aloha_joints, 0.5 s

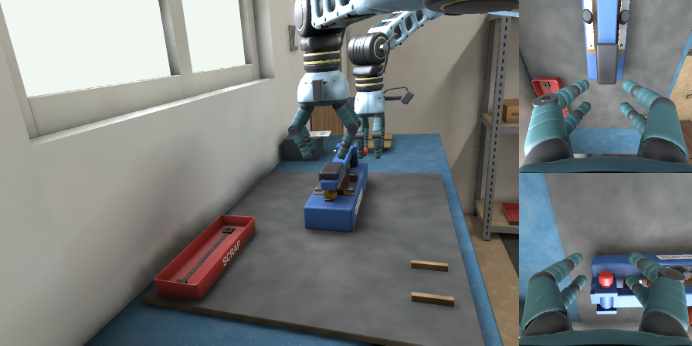R joints 109 2 -120 81 -64 66 145, 472 31 105, -1 -1 -100, -22 98 0, 62, tips 19 -39 131, 19 39 131, -19 37 131, -19 -37 131. L joints 109 62 -107 106 -82 87 -123, 469 283 169, 0 0 -100, -97 -23 0, 43, tips 19 30 131, 19 -30 131, -19 -30 131, -19 30 131. Torso joints 684. Base. Camera 195 865 336, 56 -77 -30, -82 -56 -10
[1.900, 1.078, -1.868, 1.856, -1.435, 1.520, -2.153, 0.39, 0.019, 0.030, 0.131, 0.019, -0.030, 0.131, -0.019, -0.030, 0.131, -0.019, 0.030, 0.131, 1.911, 0.042, -2.101, 1.408, -1.108, 1.158, 2.527, 0.55, 0.019, -0.039, 0.131, 0.019, 0.039, 0.131, -0.019, 0.037, 0.131, -0.019, -0.037, 0.131, 0.684, 0.000, 0.000, 0.000]

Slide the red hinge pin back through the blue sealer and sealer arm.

[1.900, 1.078, -1.868, 1.856, -1.435, 1.520, -2.153, 0.39, 0.019, 0.030, 0.131, 0.019, -0.030, 0.131, -0.019, -0.030, 0.131, -0.019, 0.030, 0.131, 1.987, 0.074, -2.053, 1.450, -1.068, 1.222, 2.534, 0.54, 0.019, -0.038, 0.131, 0.019, 0.038, 0.131, -0.019, 0.039, 0.131, -0.019, -0.038, 0.131, 0.684, 0.000, 0.000, 0.000]
